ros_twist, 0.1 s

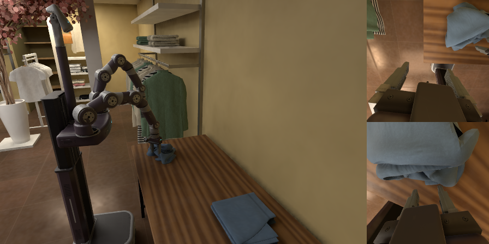R 446 68 79, 0 0 -100, 81 -58 0, 50. L 361 350 289, 0 0 -100, 0 -100 0, 94. Base. Camera 414 -1397 877, 15 92 -36, 99 -17 -1

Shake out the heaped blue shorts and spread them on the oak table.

right_twist: {linear: {x: 0.003, y: 0.002, z: -0.107}, angular: {x: -0.06, y: -0.06, z: 0.09}}
right_gripper: {position: 0.050}
left_twist: {linear: {x: 0.000, y: 0.000, z: 0.000}, angular: {x: 0.00, y: 0.00, z: 0.00}}
left_gripper: {position: 0.094}
cmd_vel: {linear: {x: 0.000, y: 0.000}, angular: {z: 0.00}}
